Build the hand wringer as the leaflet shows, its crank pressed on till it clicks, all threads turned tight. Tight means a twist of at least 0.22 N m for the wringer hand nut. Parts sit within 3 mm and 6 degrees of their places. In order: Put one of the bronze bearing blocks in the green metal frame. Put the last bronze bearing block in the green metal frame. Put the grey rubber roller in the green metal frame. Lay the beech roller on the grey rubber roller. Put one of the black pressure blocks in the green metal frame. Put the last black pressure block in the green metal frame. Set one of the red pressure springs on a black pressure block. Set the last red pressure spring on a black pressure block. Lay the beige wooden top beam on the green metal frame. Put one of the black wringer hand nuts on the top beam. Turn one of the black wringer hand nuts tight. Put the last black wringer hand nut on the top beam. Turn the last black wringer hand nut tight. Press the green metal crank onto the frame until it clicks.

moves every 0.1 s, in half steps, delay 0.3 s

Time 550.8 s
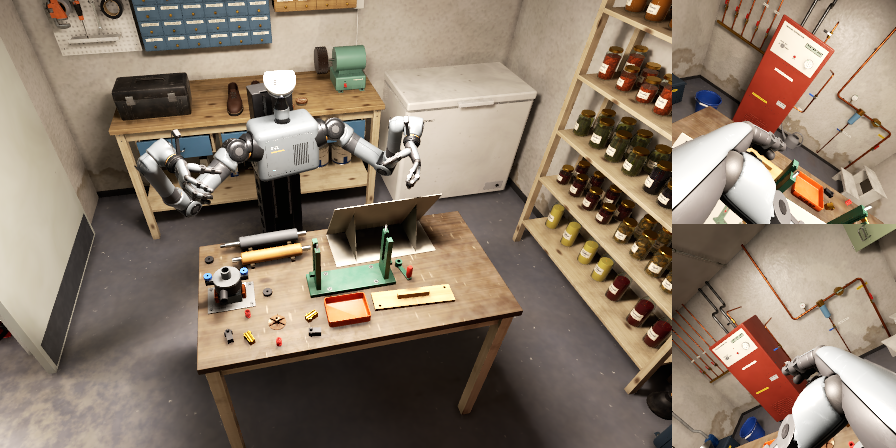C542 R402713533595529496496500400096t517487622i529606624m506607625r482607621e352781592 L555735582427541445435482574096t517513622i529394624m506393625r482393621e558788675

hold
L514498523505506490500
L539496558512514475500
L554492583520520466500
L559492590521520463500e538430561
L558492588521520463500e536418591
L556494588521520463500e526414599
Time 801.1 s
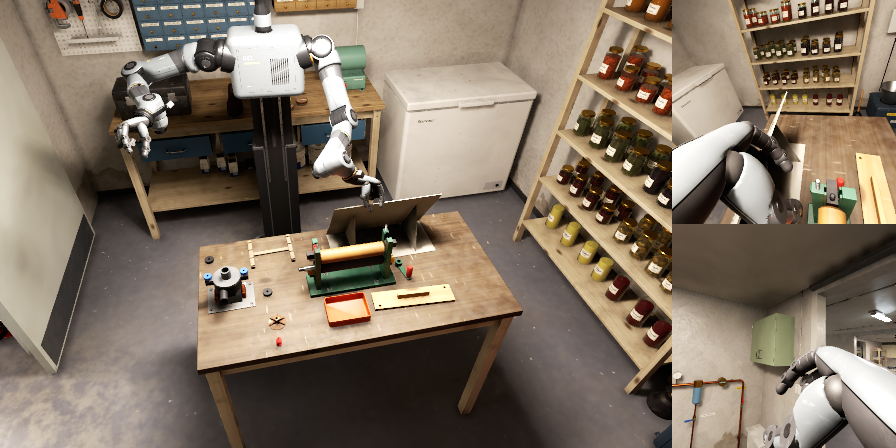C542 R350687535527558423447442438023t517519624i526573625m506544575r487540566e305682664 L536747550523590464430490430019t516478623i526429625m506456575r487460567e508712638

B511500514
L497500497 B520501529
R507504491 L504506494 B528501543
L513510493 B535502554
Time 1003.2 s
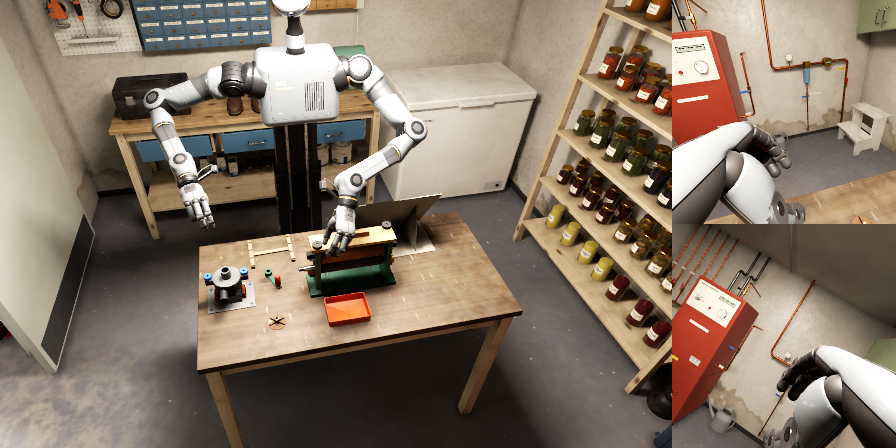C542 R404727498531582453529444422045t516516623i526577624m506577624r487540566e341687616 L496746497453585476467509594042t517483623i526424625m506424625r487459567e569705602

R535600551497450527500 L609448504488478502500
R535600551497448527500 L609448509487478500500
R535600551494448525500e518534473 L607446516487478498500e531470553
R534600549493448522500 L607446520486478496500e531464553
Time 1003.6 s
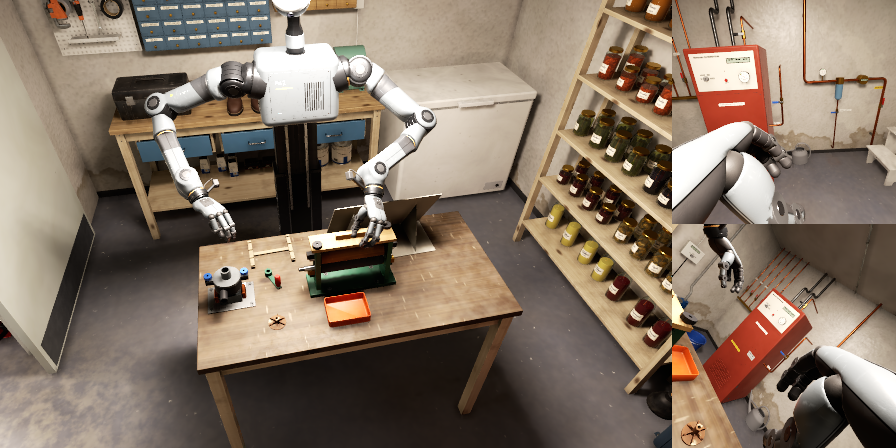C542 R412749510527588462566454441045t516516623i526577624m506577624r487540566e343691614 L520735496456580460451515586042t517483623i526424625m506424625r487459567e578700613

R535602551494446519500 L605444523485480495500
R535602551493446517500 L602444526487480494500
R533602552491446516500 L600442531487480494500
R534602554491446516500 L597440536484482491500e517460560
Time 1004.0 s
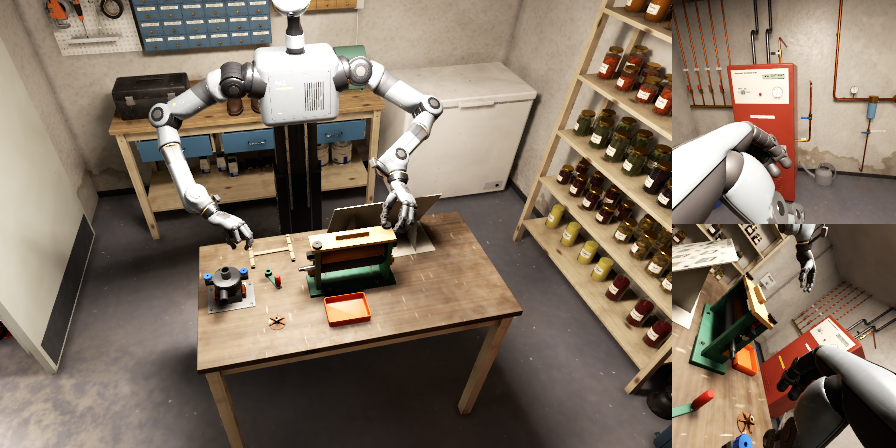C542 R419771521524591467590466474045t516516623i526577624m506577624r487540566e346698609 L544723498464576446438524574042t517483623i526424625m506424625r487459567e585694625

R536602553493446515500 L593438542483482489500e514456563
R532594548492448513500 L590436547483482487500e508456561
R519558529496468508500 L585434551482482485500e504460566
R506520511499488503500 L583432556482482485500e497470565
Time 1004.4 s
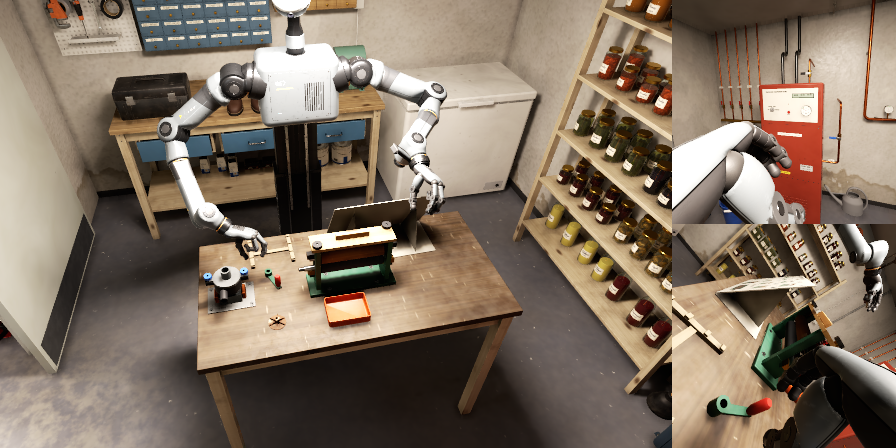C542 R427793533526592471596477514045t516516623i526577624m506577624r487540566e353708602 L566710505476571434429535562042t517483623i526424625m506424625r487459567e589686638

L579430557483484483500
L572436553484484484500
L546460535490490489500
L521488512
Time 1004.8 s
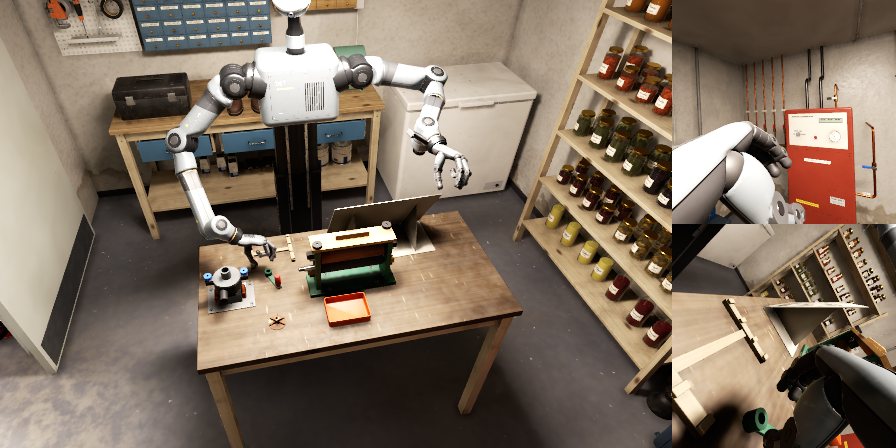C542 R431807540528593474591484539045t516516623i526577624m506577624r487540566e360713597 L585696515493563423426549547042t517483623i526424625m506424625r487459567e590677652

L506500498
hold
R502504499
R509524497 L499500504498498501500
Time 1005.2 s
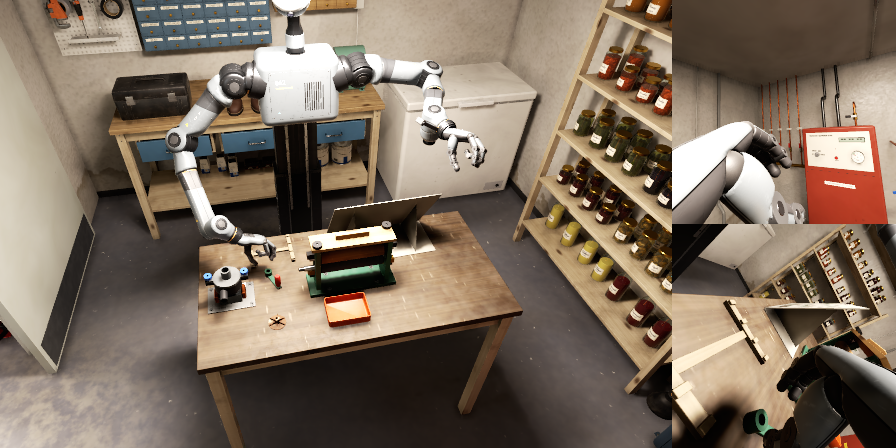C542 R431806540528592474591484539045t516516623i526577624m506577624r487540566e360713597 L596686523503558418428558538042t517483623i526424625m506424625r487459567e588677660

R516546492 L501500504
R516550490
R513544489
R509538490
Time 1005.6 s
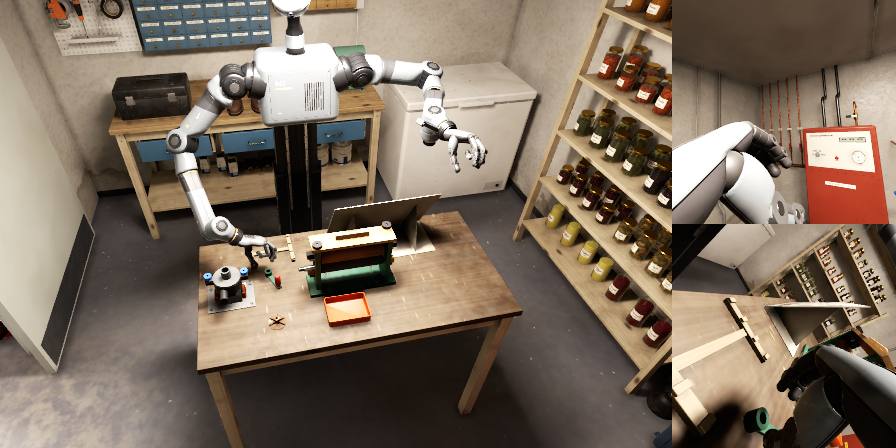C542 R432809539528593474591484539045t516516623i526577624m506577624r487540566e361715597 L596686523504557418428558537042t517483623i526424625m506424625r487459567e588678660

R508530493
R503516497
hold
R500504500t502500501
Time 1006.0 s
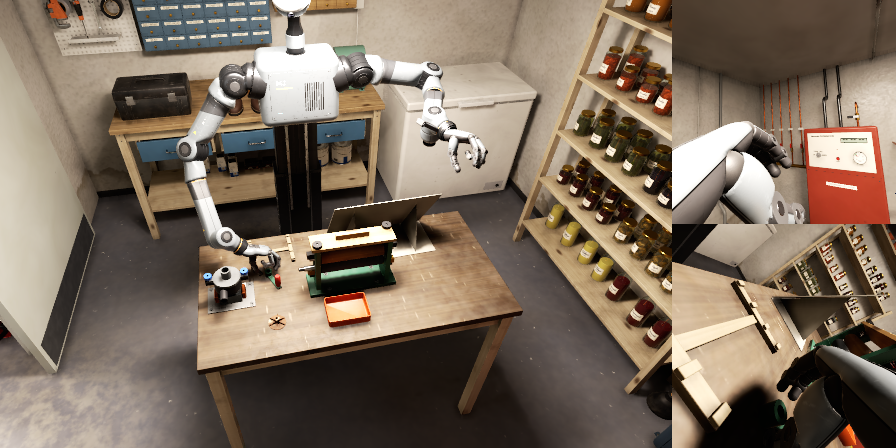C542 R435818537528593474591483539045t516516623i526577624m506577624r487540566e370721594 L596687523504557418428558537042t517483623i526424625m506424625r487459567e588678660

hold
Rt502502501i500498500m500498500
R500506500t501505500i500496500m500495500 L499500498
R502510499i500495500
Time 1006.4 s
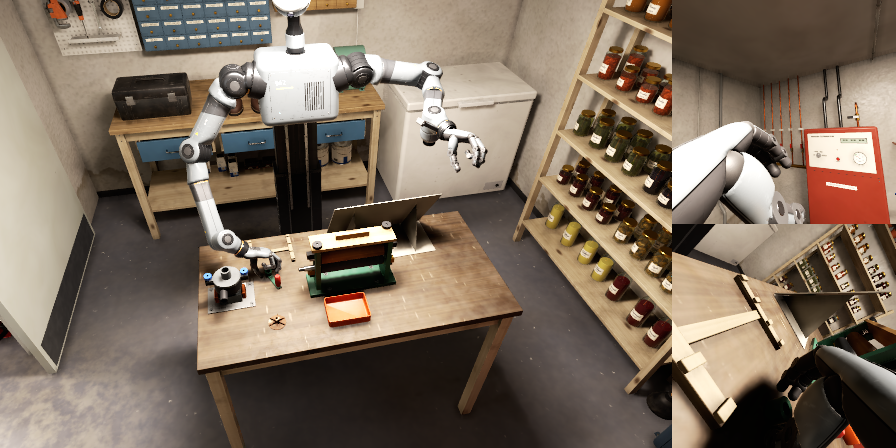C542 R435820537528592474591484539044t515517623i526577624m506577624r487540566e371722593 L596686523504557418428558537042t517483623i526424625m506424625r487459567e588678660

Ri500496500m500496500
Rt502504500i500496500m500496500
Ri500496500m500496500
Rt502504500i500496500m500496500
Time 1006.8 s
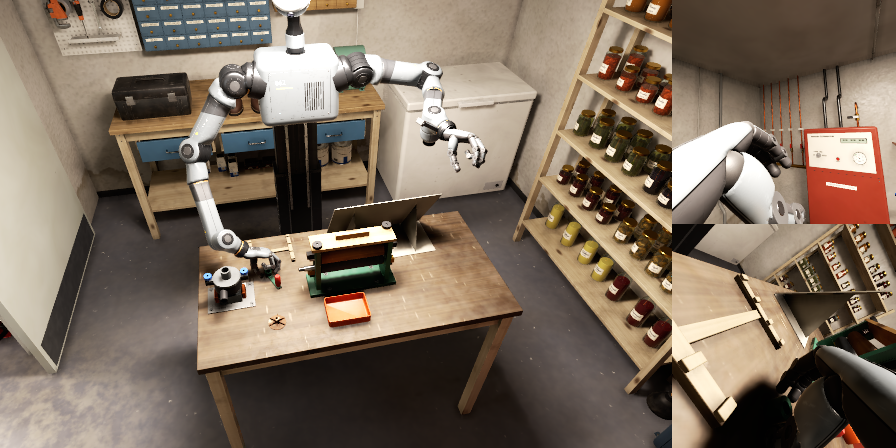C542 R435820537527593474591484539038t515519623i526574624m506573624r487540566e371722593 L596686523504557418428558537042t517483623i526424625m506424625r487459567e588678660

Ri500496500m500496500
Ri500496500m500496500
Rt502504500i500496500m500496500
Ri500496500m500496500
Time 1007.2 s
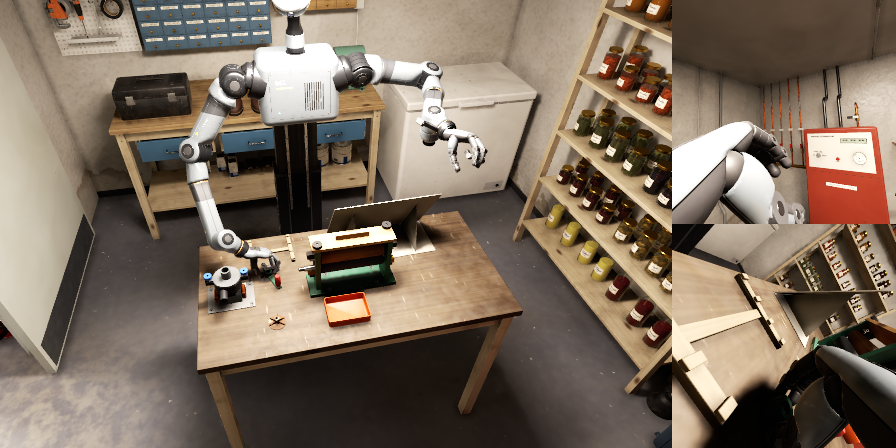C542 R435820537527593473591485539032t515520623i526569624m506569624r487540566e371722593 L596686523504557418428558537042t517483623i526424625m506424625r487459567e588678660

Rt502505500i500496500m500496500
Rt503505501i500496500m500496500
Rt503501501i500500501m500495500
R502504499t503500500i500501500m500495500
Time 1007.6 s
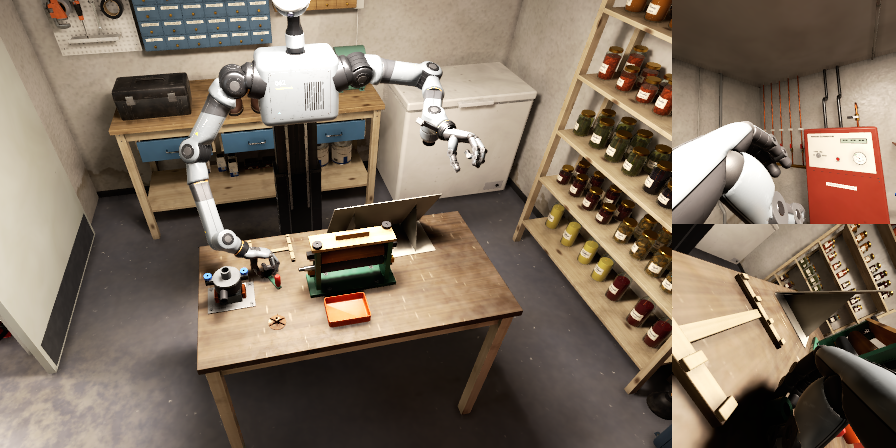C542 R435820537527593473591485539026t514521623i525564624m506564624r487540566e371722593 L596686523504557418428558537042t517483623i526424625m506424625r487459567e588678660

R502502499t502503500i500498500m500500499
Rt504521495i499489496m500493496r500500499
R498502501t505538487i498481493m500486492r500500497 L499500496
Rt507547477i498476489m500480489
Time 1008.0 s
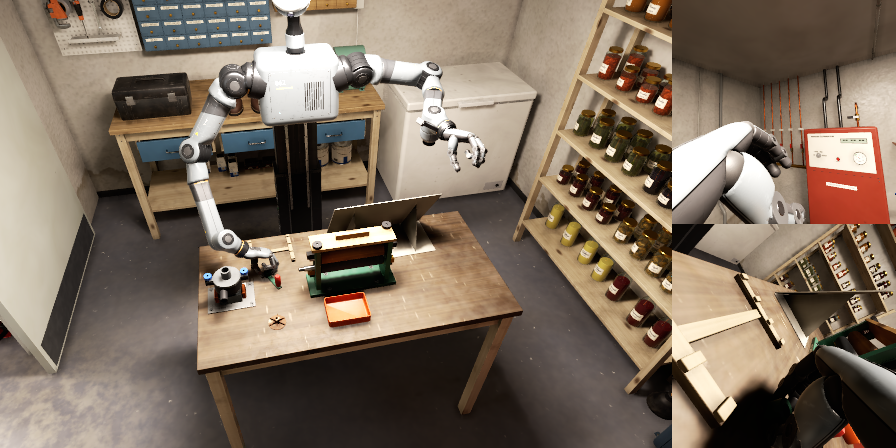C542 R435820537527593473591485539023t515522624i525563625m506559625r487540566e371722593 L596686523504557418428558537042t517483623i526424625m506424625r487459567e588678660

Rt508545478i498475489m500482490r500500497
Rt509545478i498474488m500481489r500500497
R500500500500502500500i498473488
Rr500500497
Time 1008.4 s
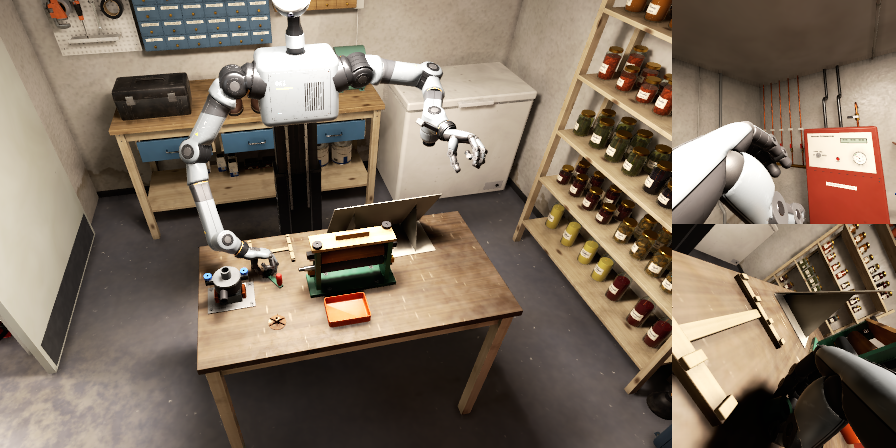C542 R435820537527593474591484539017t514526623i525562625m506557623r487540564e371722593 L596687523504557418428558537042t517483623i526424625m506424625r487459567e588678660

R500500500500500500500
Rt507535487i498480492m500485493
R500498500t502513497i499493498m500495498r500500501
Rt500499500i500501500m500501500
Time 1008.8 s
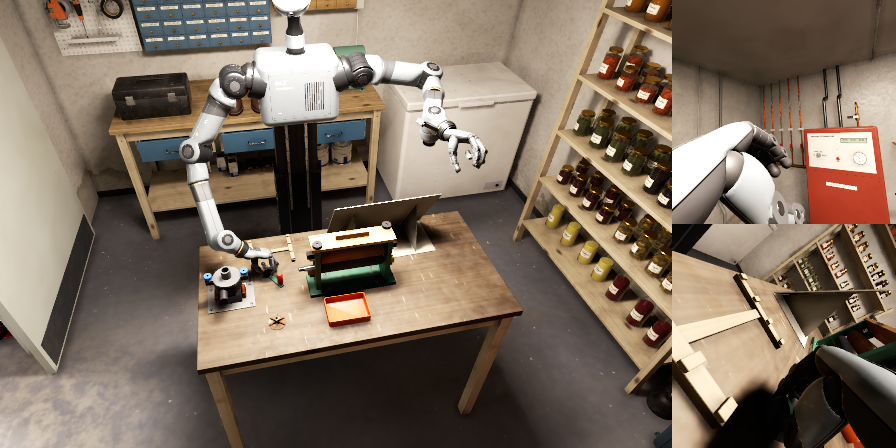C542 R435820537527593474591484538016t513527623i525562625m506557623r487540561e371722593 L596687523504557418428558537042t517483623i526424625m506424625r487459567e588678660

Ri500502500
Rt501499499i500502500m500501499
Rt500499500i500502500m500502500
R502500499t501496500i501505500m500507500r500500501 L501500502
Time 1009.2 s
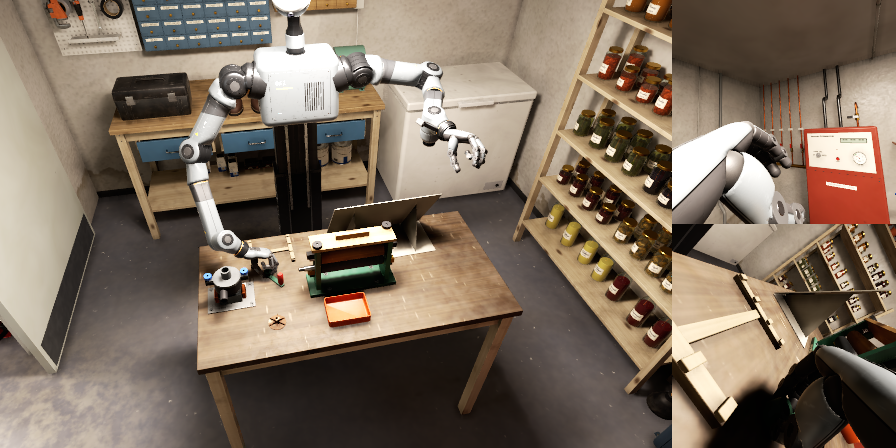C542 R435820537527593474591484538019t512525623i525562625m506558624r487540560e371722593 L596687523504557418428558537042t517483623i526424625m506424625r487459567e588678660

Rt502493501i501509500m500513501r500500503
Rt503496501r500500504
Rt503499501r500500504
Rt503500500r500500503
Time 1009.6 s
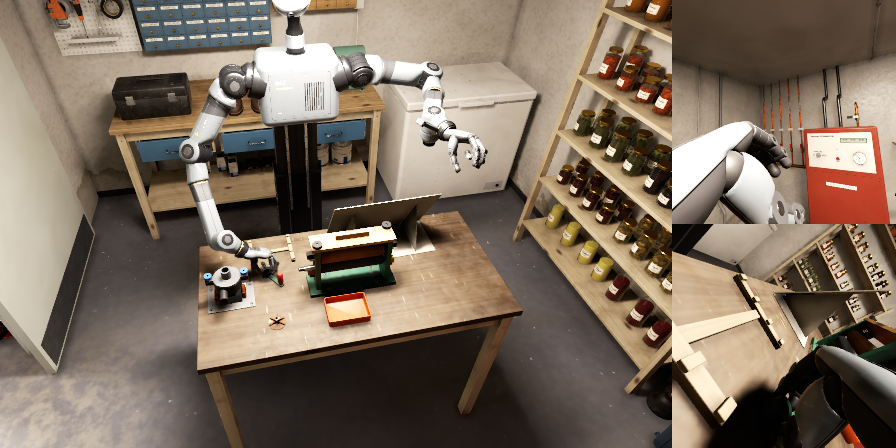C542 R435820537527593474591484538024t513523623i525565625m506561624r487540561e371722593 L596687523504557418428558537042t517483623i526424625m506424625r487459567e588678660

Rt503501500
Rt504501500r500500501
hold
R499502503
R496502506t503500500
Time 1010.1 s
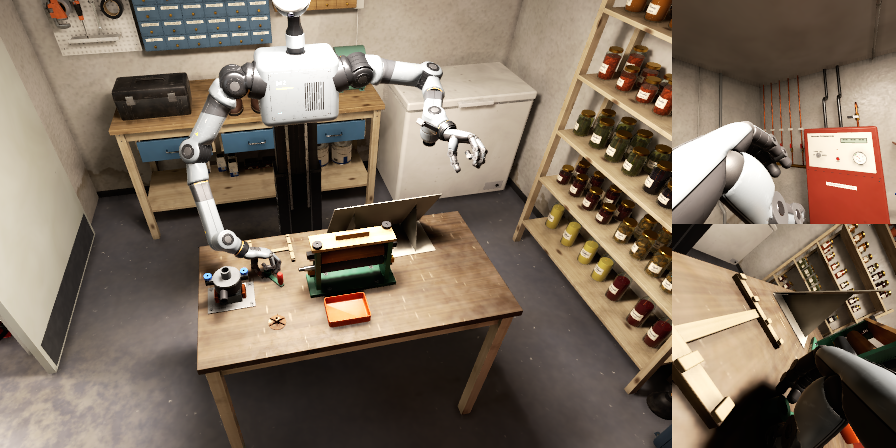C542 R435820537527593474591484538036t515520623i526573625m506573624r487540566e371722593 L596687523504557418428558537042t517483623i526424625m506424625r487459567e588678660

R493502509t503500500
hold
hold
hold
R499502503510498505500
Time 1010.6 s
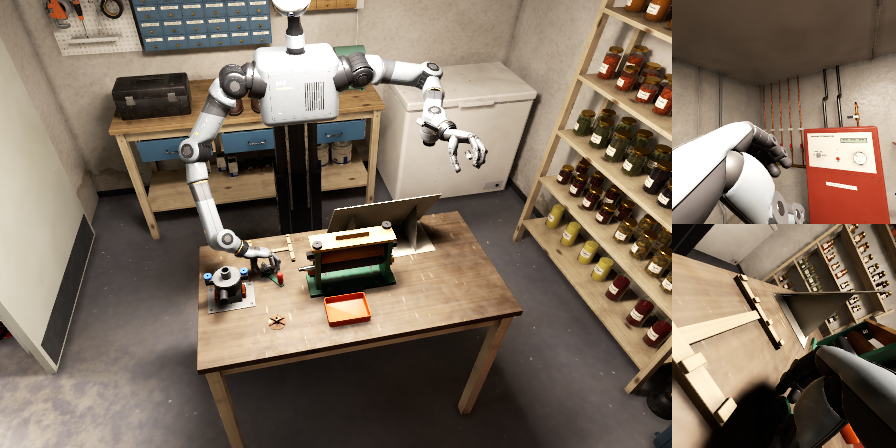C542 R435820537527593474591484539035t517521623i526573625m506573624r487540566e371721594 L596687523504557418428558537042t517483623i526424625m506424625r487459567e588678660

R498500501516498509500t501498501
R499500498511498507500
hold
R500502500502500499500t500498500
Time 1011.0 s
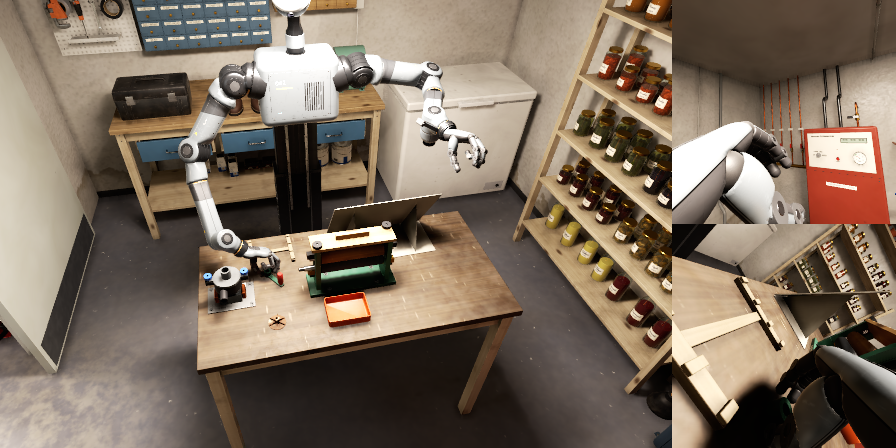C542 R434820538526594476591484539035t518521623i526573625m506573624r487540566e371721593 L596687523504557418428558537042t517483623i526424625m506424625r487459567e588678660

Rt499498500
hold
Rt499502500i500496500m500498500
Rt499505500i499494500m500495500
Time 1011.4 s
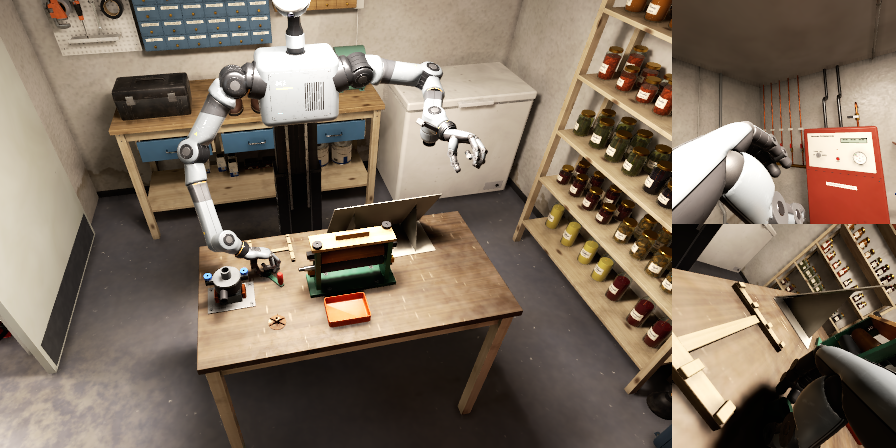C542 R434820538523595481591485538035t518521624i526573625m506573624r487540566e371720590 L596687523504557418428558537042t517483623i526424625m506424625r487459567e588678660

hold
Rt500505500i499494500m500495500
Rt500505500i499494500m500495500
Ri499494500m500495500
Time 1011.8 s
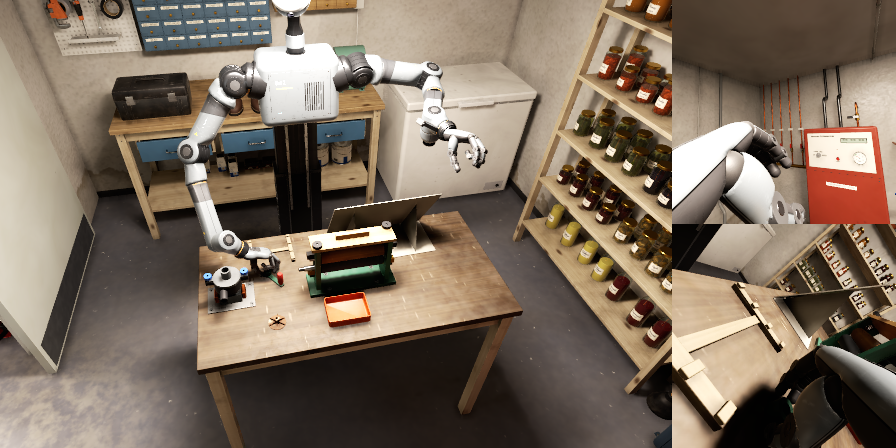C542 R434820538523595482591485538032t517522624i526570625m506571624r487540566e371720590 L596687523504557418428558537042t517483623i526424625m506424625r487459567e588678660

Rt500500499i500499499m500495500
Rt500503499i500497499m500499500
Rt502521494i499489497m500493497r500500499
Rt505538485i498481493m500486492r500500497
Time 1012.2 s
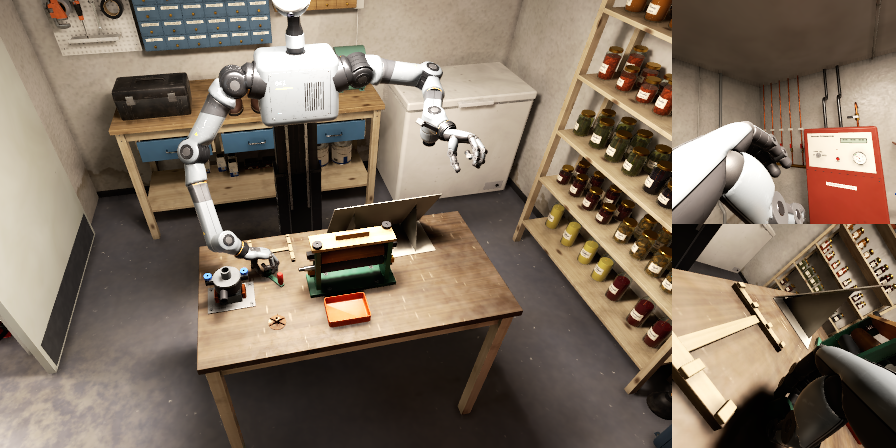C542 R434820538524595482591485538022t517526624i525565625m506565625r487540566e371720590 L596687523504557418428558537042t517483623i526424625m506424625r487459567e588678660

Rt507547476i498474489m500479489
Rr500500497
Rm500479489r500500497
Ri498473489
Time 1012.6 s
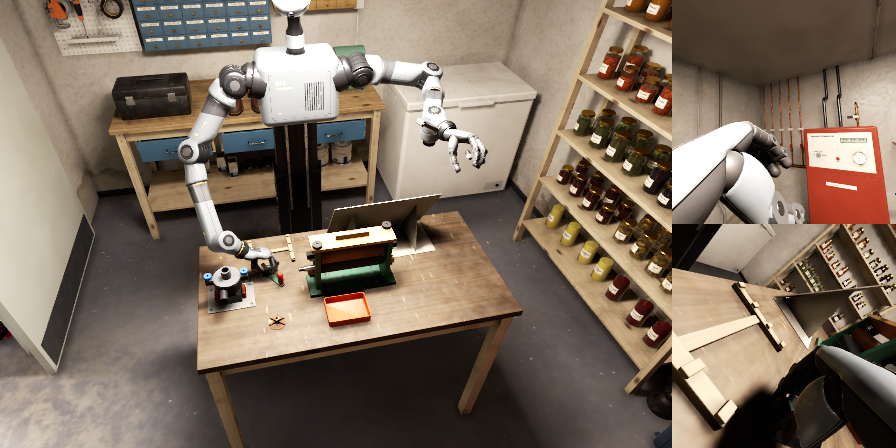C542 R434820538524595482591485538019t516528623i525564625m506563624r487540565e371720590 L596687523504557418428558537042t517483623i526424625m506424625r487459567e588678660

Rr500500497
hold
Ri498473488r500501497
R498498501
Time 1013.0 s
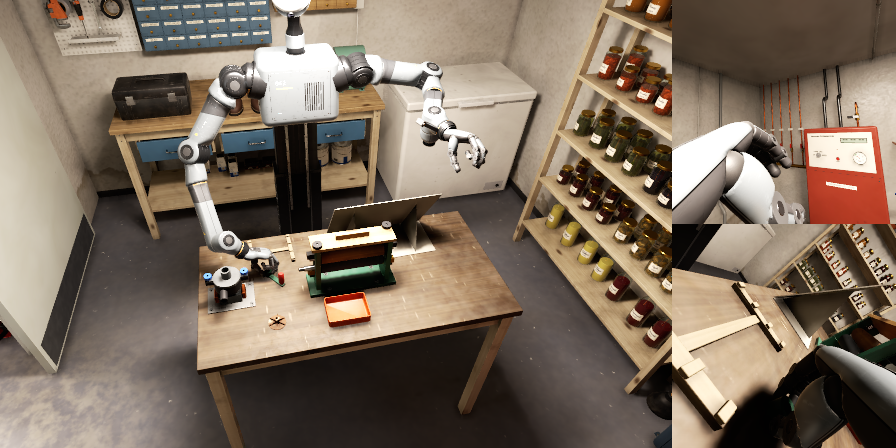C542 R434820538524595482591485538017t515530623i525564625m506563624r487540561e371720590 L596687523504557418428558537042t517483623i526424625m506424625r487459567e588678660

hold
Rr500501498
hold
hold
